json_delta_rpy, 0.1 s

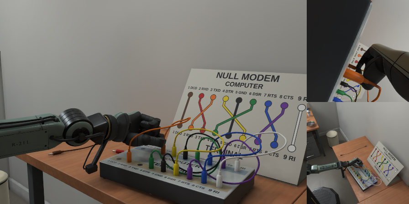R 319 -572 82, -16 -96 -25, 98 -18 5, 0, tips 21 48 128, 25 62 130, 8 54 76, -13 51 68. Base. Camera -465 -399 326, 97 -17 -17, -17 -99 0

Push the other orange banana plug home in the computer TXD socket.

{"arm": {"position": {"x": 0.4, "y": -0.3, "z": 3.0}, "thumb": {"thumb_x": -0.9, "thumb_y": -3.5, "thumb_z": 1.3}, "index": {"index_x": -0.9, "index_y": 3.0, "index_z": 1.6}, "middle": {"middle_x": 0.0, "middle_y": 0.0, "middle_z": 1.1}, "ring": {"ring_x": 0.0, "ring_y": -0.7, "ring_z": 1.0}}}
